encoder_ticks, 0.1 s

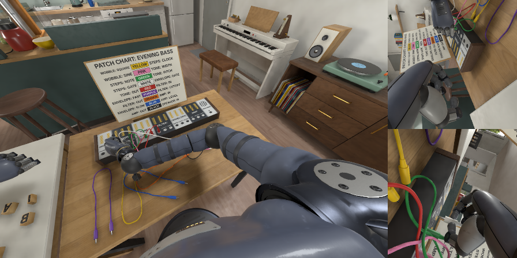R joints 57 1 -93 86 -16 -63 10, 571 155 93, 90 -23 -37, 24 97 -1, 0, tips 18 35 106, 19 56 108, 7 45 62, -10 43 56, -22 42 51. L joints 66 95 -81 105 -46 30 64, 507 440 175, 70 13 -71, -18 98 0, 10, tips 17 -29 107, 17 -65 107, 7 -43 75, -10 -40 66, -21 -39 59. Torso joints 659. Base. Camera 120 -28 605, 58 -24 -78, -38 -93 0
2695,2059,992,3030,1869,1336,2159,0,18,35,106,19,56,108,7,45,62,-10,43,56,-22,42,51,2793,3124,1129,3241,1520,2390,2779,10,17,-29,107,17,-65,107,7,-43,75,-10,-40,66,-21,-39,59,659,0,0,2048

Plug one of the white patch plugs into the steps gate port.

2692,2057,992,3021,1866,1343,2162,0,20,53,95,22,39,97,7,44,63,-10,43,56,-21,42,51,2793,3124,1129,3241,1520,2390,2779,11,17,-28,106,17,-65,107,7,-43,75,-10,-40,66,-21,-39,59,659,0,0,2048
